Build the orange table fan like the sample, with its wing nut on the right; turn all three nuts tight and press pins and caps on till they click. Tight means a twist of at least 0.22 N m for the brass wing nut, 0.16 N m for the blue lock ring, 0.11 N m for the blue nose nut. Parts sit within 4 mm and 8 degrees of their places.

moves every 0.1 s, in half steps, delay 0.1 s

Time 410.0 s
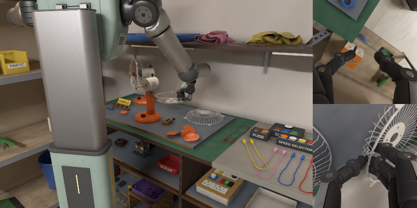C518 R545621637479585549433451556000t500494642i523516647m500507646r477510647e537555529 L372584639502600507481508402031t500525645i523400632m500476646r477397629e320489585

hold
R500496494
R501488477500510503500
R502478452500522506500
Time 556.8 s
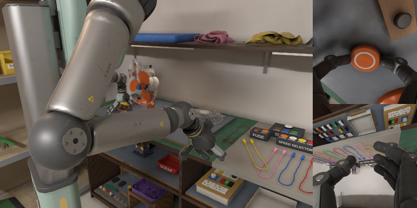C518 R549607433553576537443500582029t500476645i523523647m500522647r477523647e460548343 L441644638499600501594500534043t500532632i523399631m500472630r477400631e421548561

Lt500484494i500507506m500524488r500507505
Lt500484489i500506505r500506505
Li500507505m500524489r500507504
hold
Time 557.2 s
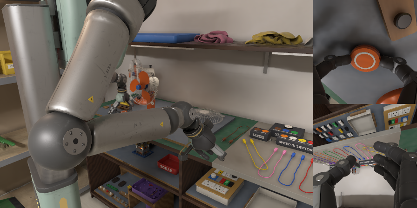C518 R549607433553576537443500582029t500476645i523523647m500522647r477523647e461548343 L441645638499600501594501534041t500530629i523405636m500471631r477405636e421548561

Lt500487494i500506504m500525488
hold
Lt500492497i500499500m500521490r500499500
L504504499500500497500t500497499m500508497
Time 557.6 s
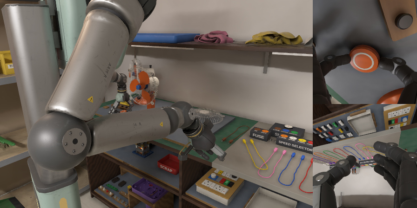C518 R549607433553576537443500582029t500476645i523523647m500522647r477523647e461548343 L440644638498600500594502534041t500529628i523409638m500471632r477410639e421548561

L503502497500500500500t500501500m500500501
L500500497m500499500
L500498497500500503500t500501500m500499500
L499498496t500501500m500499500
